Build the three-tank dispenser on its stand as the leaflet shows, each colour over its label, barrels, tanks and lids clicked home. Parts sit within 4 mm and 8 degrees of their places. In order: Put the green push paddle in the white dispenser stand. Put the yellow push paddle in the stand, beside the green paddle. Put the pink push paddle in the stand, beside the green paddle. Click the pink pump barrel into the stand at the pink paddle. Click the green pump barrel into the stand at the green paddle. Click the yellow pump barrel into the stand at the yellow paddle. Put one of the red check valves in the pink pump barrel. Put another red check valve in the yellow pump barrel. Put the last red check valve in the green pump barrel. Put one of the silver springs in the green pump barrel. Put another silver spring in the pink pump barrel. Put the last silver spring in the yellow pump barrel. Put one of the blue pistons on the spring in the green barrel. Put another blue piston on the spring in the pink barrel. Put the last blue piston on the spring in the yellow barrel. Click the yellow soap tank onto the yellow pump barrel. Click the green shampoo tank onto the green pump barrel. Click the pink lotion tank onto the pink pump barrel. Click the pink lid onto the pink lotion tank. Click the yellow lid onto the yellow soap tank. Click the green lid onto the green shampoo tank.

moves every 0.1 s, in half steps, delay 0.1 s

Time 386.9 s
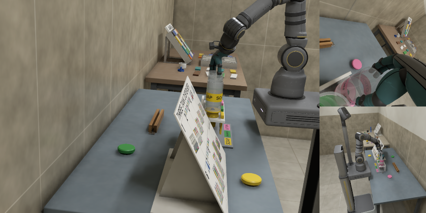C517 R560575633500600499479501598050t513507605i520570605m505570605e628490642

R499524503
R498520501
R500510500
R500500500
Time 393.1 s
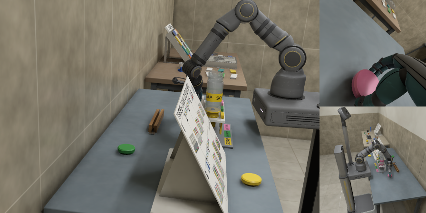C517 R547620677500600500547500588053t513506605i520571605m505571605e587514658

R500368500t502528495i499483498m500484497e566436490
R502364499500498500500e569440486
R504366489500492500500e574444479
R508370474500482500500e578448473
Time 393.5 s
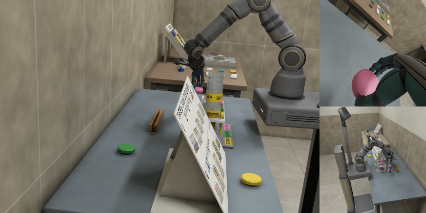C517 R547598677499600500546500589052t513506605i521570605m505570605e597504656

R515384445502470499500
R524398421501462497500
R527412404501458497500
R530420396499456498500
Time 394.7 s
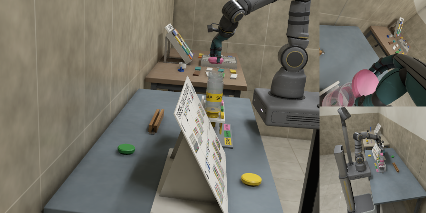C517 R559560635499600501484499599052t513506605i521570605m505570605e634490642

R503546492
hold
hold
hold
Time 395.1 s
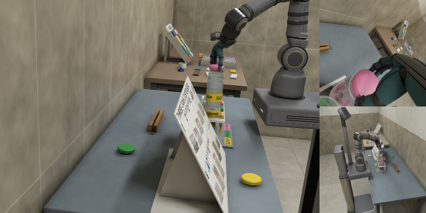C517 R560566633500600501479499598052t513506605i521570605m505570605e632490641

hold
hold
hold
R496500502
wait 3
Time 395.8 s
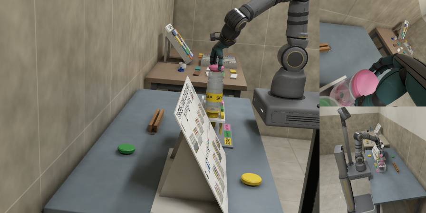C517 R560567633500600501479499598052t513506605i521570605m505570605e632490641

R499500503
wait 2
R499500503498500501500t503529495i498485498m500486497
R500500504497500503500
R500504504495500504500
R500506504
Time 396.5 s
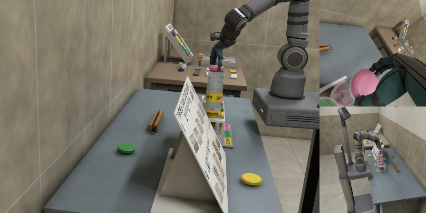C517 R560567633499600500479500598052t514506605i521570605m506570605e633490641

R499510503
R499510503
R499510503
hold
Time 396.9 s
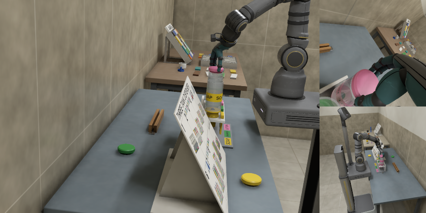C517 R560568633498600498479501598052t514506605i520570605m506570605e633490641

hold
hold
hold
R500508500
R500514500
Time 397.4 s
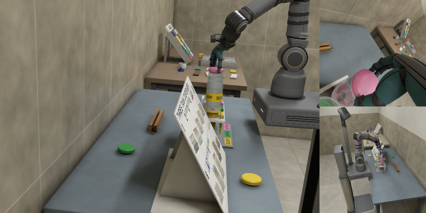C517 R560569633497600498479501598052t514506605i520570605m506570605e633490641

R498518501
R498518501
hold
hold
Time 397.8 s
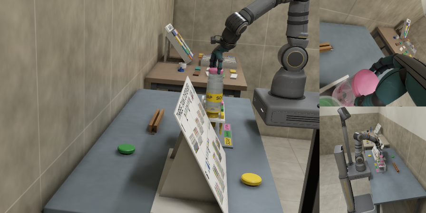C517 R560570633497600499479501598052t514506605i520570605m505570605e632490642

R498506501
R498500501
R498498501
R498496501
hold
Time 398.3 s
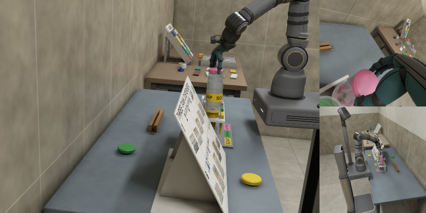C517 R560570633497600499479501598052t514506605i520570605m505570605e632490642

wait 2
Rt500515499i499493500m500493499
R498500501t500499500i500499500m500499500
Ri500501500m500501500
Rt500499500i500501500m500501500
Rt500499500i500502500m500502500
R500496500t500498500i500503500m500503500
R502470499t500493500i500509500m500509500
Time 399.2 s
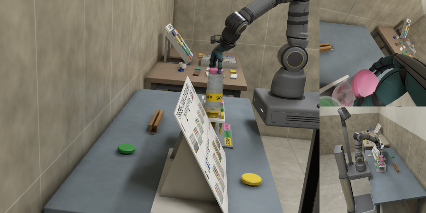C517 R560570633497600498479501598057t514503604i521573605m505572605e632490642

R506440493t500489500i499510501m500514500
R526428475500496500500t499492500m500511500
R550440451500490500500i500505500
R573474428502480499500m500501500
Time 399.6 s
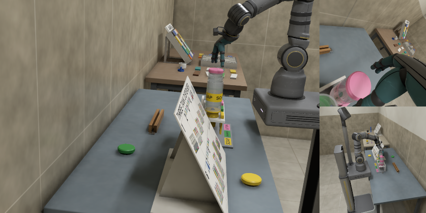C517 R562561631497600498478501598079t513493604i520584606m505585605e637490641

R585510411501472497500
R582538401501464497500
R572554393499458498500
R556562387499454498500
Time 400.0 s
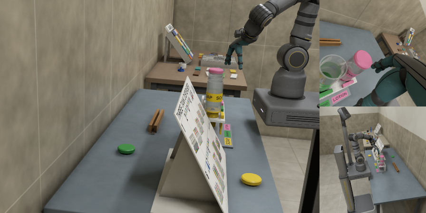C517 R575562616498600499462500593080t513493604i520586606m505586605e646491641

R540566381499452498500
R527566380499452498500
R515564379499450498500
R505562381499450498500
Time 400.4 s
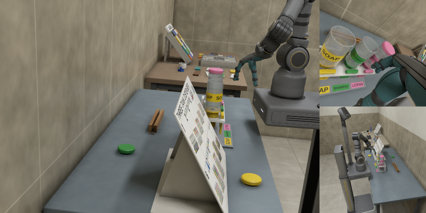C517 R582573596498600499439500579080t513493604i520586606m505586605e637490639

R500560384499450498500
R494560384498450501500
R490560386498450501500e402552439
R485560386498448501500e417558434
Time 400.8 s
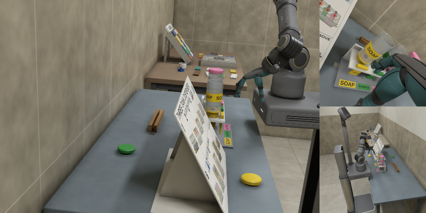C517 R583583577499600500419500558080t513493604i520586606m505586605e616495632

R484560387498450501500e432562432
R483560385498448501500
R485562384500450500500
R483562380500448500500
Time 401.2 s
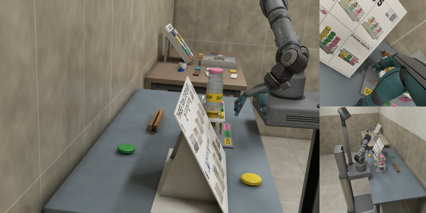C517 R581593557500600500405500533080t513493604i520586606m505586605e604505621

R482564379500450500500
R480566375498450501500
R480568375498452501500e486590430
R480572375498456501500e495598430
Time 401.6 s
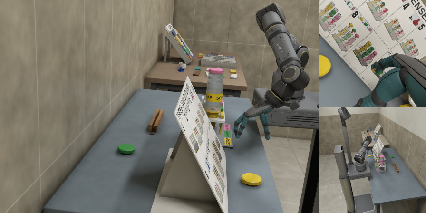C517 R578603537500600501400500505080t513493604i520586606m505586605e599517608

R482576383498460501500e501604434
R486578405498468501500
R487572433499476503500
R491550465
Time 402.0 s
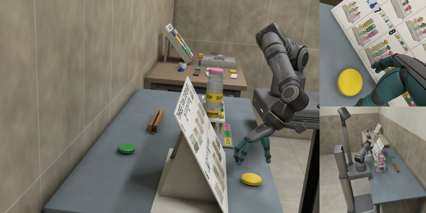C517 R576616518501600501401501483080t513493604i520586606m505586605e599533597

R493526485
hold
hold
R496500502
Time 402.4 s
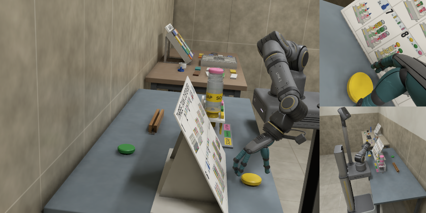C517 R576621515500600501402500479080t513493604i520586606m505586605e600540594

hold
hold
R499512503t500506500i500497500m500495500
R501522502497500499500
R501528502i500497500m500495500
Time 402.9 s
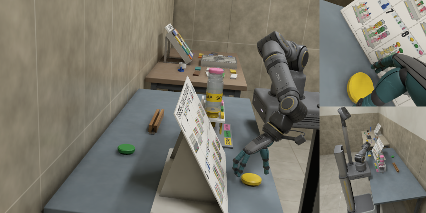C517 R575622515500600501402500479075t513496605i520583606m505583605e600540594

R500524500t500504500i500497500m500495500
R498514501500500500500t500505500i500497500m500495500
Rt500506500i500497500m500495500
Rt500505500i500497499m500495500
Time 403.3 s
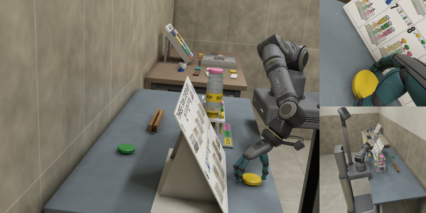C517 R575625514500600500402500479064t513502605i520579606m505577605e600542593

Rt500505500i500497500m500495500
Rt500505500i500496500m500495500
Rt499500500i500495500m500499500
Rt500499500
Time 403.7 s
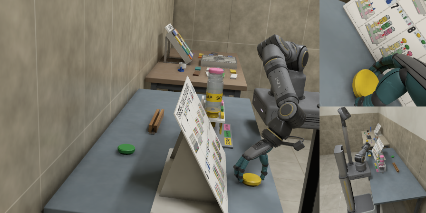C517 R575626514500600500402500479056t513506604i520575606m505573605e601542593

R501494502i500496500
R500468504i500499500
R499438507t500511500i499496500m500495499
R494406520t501522498i499491499m500490498
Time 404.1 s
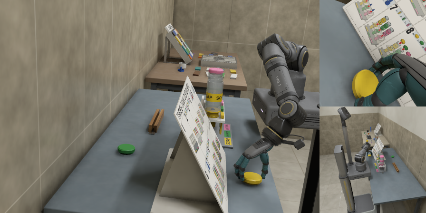C517 R576623515500600500402500479056t513504604i520572605m505573605e600542593

R489388538t502530495i499487499m500486497
R482386563i499487499e478406567
R476392583t502529495i499485499m500485498e478402582
R473404600e483404593
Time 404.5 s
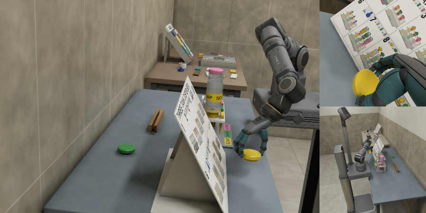C517 R574606521500600500402500479052t513508604i521572605m505572605e598529600

R470412608m500485497
R471420614
R469422615
R470422617
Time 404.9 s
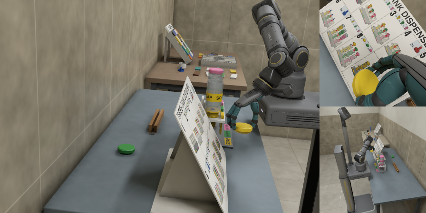C517 R569591538500600499402499479051t513507605i521571605m505571605e597513616

R467422616
R467422616e568432597
R467422616e586438588
R470420617e611444570
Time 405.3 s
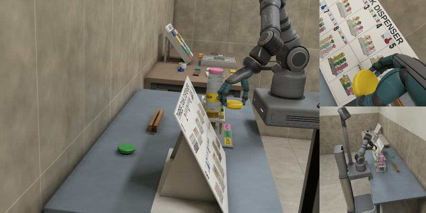C517 R564579557500600499402499479051t513507605i521571605m505571605e605499633

R472422616e650450535
R473434609504500498500e673466485
R472444598502500499500e660486460
R472450592
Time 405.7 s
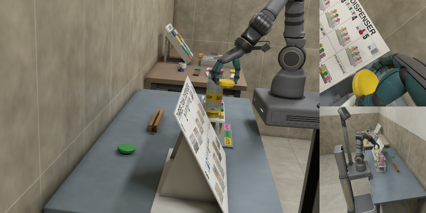C517 R559567576501600501402501479051t513507605i521571605m505571605e627490641

R470458593
R473482587
R482520563
R490538535500500500500
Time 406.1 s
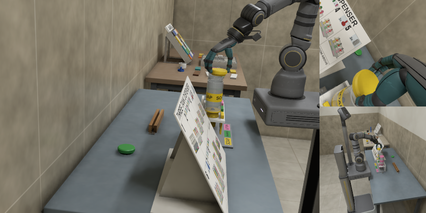C517 R555561590500600500402500479051t513507605i521571605m505571605e644491637

R496532515
hold
hold
hold
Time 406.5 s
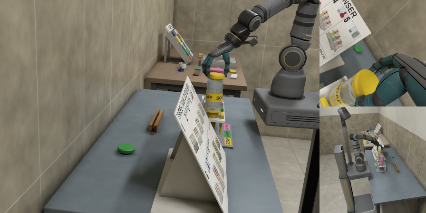C517 R554566593500600500402500479051t513507605i521571605m505571605e643490637

hold
R498502501
R498506501
R496510502
R499514503
R499512503
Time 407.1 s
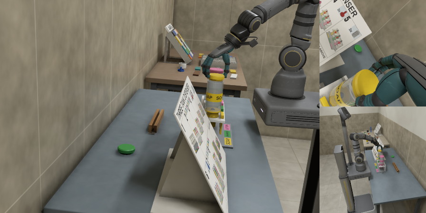C517 R554567593500600500402500479051t513507605i521571605m505571605e642490637

R499508503
hold
hold
hold
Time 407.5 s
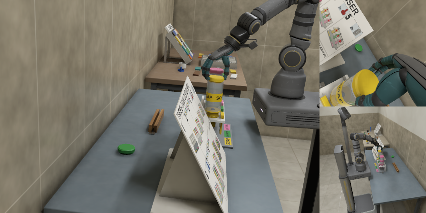C517 R554569593500600500402500479051t513507605i521571605m505571605e641490637

R498506501
R498514501
R498518501
R501518502
hold
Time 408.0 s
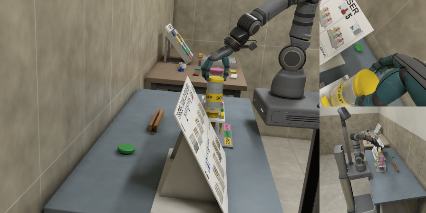C517 R554570593500600500402500479051t513507605i521571605m505571605e640490637

hold
R499508503
R499500503
R499498503
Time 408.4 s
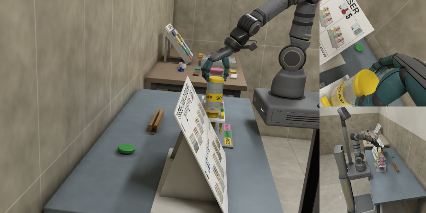C517 R554570593500600500402500479051t513507605i521571605m505571605e640490637

R499496503
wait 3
R499500503t501523497i498489499m500489498
Rt500508500i499496500m500496500
Rt500499500i500501500m500501500
Rt500499500i500501500m500501500
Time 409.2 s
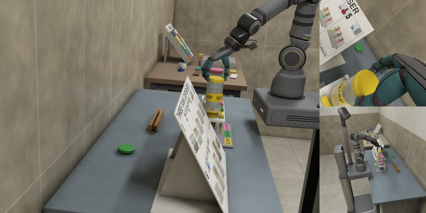C517 R554570593500600500402500479054t513505605i521572606m505572605e641490637

Rt500499500i500502500m500502500
R498496501t500498500i500502500m500502500
R498472501500494500500t500495500i500506500m500505500
R492444501500488500500t500490500i500510500m500510500
R471426500500480500500t500490500i499509500m500511500
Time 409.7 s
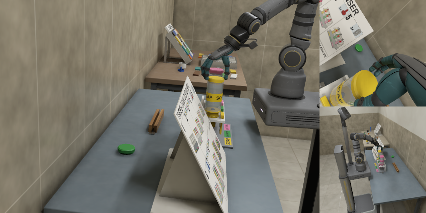C517 R554567593500600500403500478063t513501605i521577606m505576605e641490637

R447428500500472500500i499507500
R416456499499464498500
R395488497500458500500
R388516491500454500500
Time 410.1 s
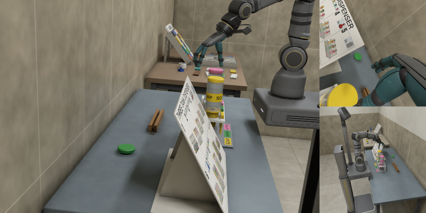C517 R545557592500600500408500462080t513493604i520586605m505586605e637490640

R391530483498454501500
R397536472498454501500
R402538463498454501500
R406540448499454503500
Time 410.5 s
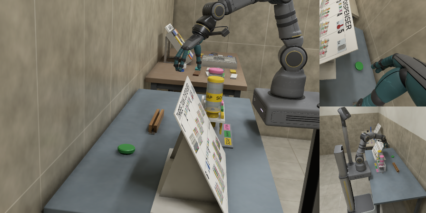C517 R527562589501600500421501439080t513493604i520586605m505586605e615493645

R410540438499452503500
R412542423499454503500
R416542417498456501500
R427538421498464501500
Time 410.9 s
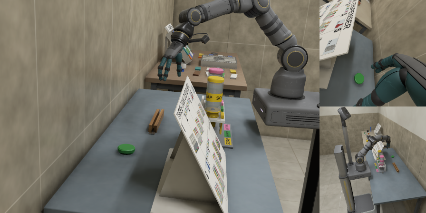C517 R512568579501600501440501420080t513493604i520586605m505586605e593506644

R442532434498474501500
R465520457499484503500
R484510479
R495502494
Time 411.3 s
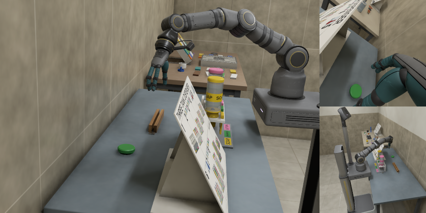C517 R503573568501600500453501412080t513493604i520586605m505586605e580524634

hold
hold
hold
B504502500
B515506500
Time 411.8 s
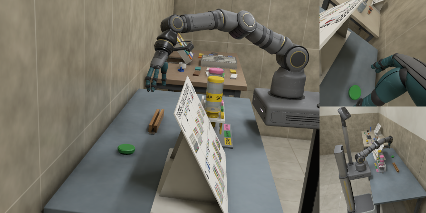C517 R503574568500600500453500411080t513493604i520586605m505586605e579526633

B530512499
B541517499
B545519499
B541517499
